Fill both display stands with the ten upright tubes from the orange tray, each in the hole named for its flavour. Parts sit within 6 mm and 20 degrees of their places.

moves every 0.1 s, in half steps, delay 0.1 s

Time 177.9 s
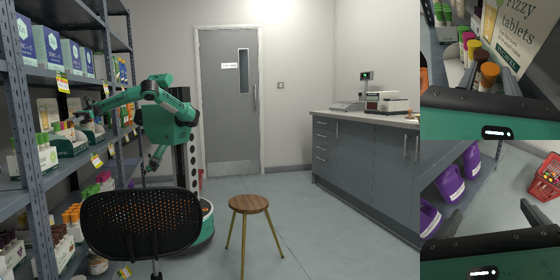C509 R360658826465556575576470557110e401580861 L306525613463526411408500538046e414486642

L522482526
L535478526
L555476518
L574480510
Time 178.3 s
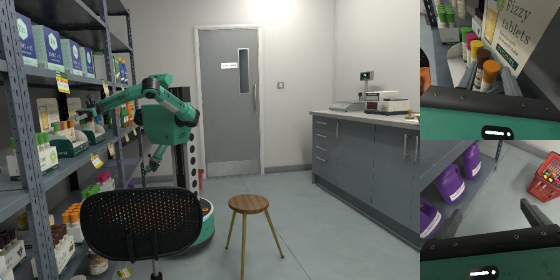C509 R360658827465556575576470557110e401580861 L311522618463526411408500539046e419482641

L586486507e568472482
L591490509e573472482
L589492510500500500500e571478483
L586492509500500500540e572482485
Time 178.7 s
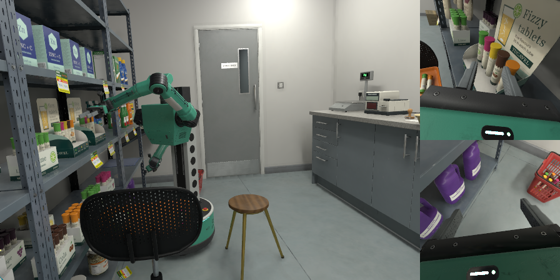C509 R360658826465556575576470557110e401580861 L329519620463526411408500539046e434477637

L591492509500500500540e575484487
L598488510500500500540e584484488
L605488512500498500540e589486488
L605488512e592490491
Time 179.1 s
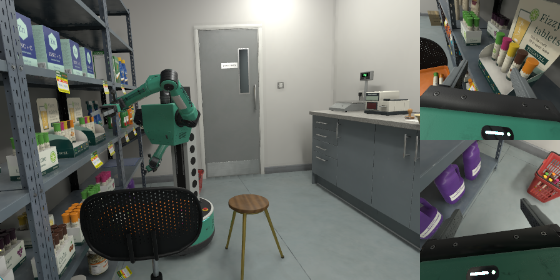C509 R360658826465556575576470557110e401580862 L348517622462525411408500539098e451473635

L605488512e596492496
L602488511e599496497
L593488510e591500500
L582490509e581504502
